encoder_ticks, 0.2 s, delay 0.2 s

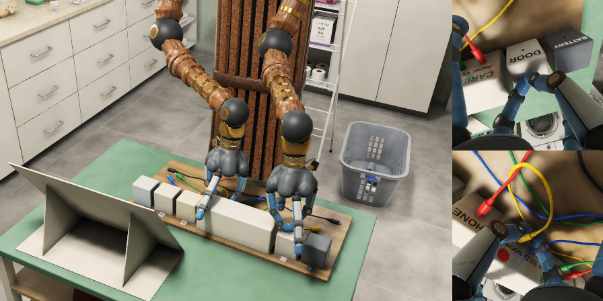R joints 10 25 -67 72 12 -77 -27, 609 60 906, 20 -4 -98, 16 99 0, 4, tips 0 -6 177, 154 0 149, -1 17 183, -149 0 154. L joints -45 27 70 79 -25 -76 -91, 706 277 955, 20 8 -98, -36 93 1, 0, tips 0 6 178, 116 0 177, -1 -6 178, -116 0 177. Torso joints 695. Camera 1743 362 1854, -81 -21 -55, -28 96 5
2157,2331,1291,2864,2186,1167,1738,4,0,-6,177,154,0,149,-1,17,183,-149,0,154,1532,2352,2846,2945,1762,1184,1011,0,0,6,178,116,0,177,-1,-6,178,-116,0,177,695

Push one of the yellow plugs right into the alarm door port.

2154,2331,1291,2867,2189,1165,1738,7,0,-7,177,154,0,149,-2,19,183,-149,0,155,1539,2352,2846,2928,1764,1196,1011,0,0,-22,157,116,0,177,0,33,144,-116,0,177,694
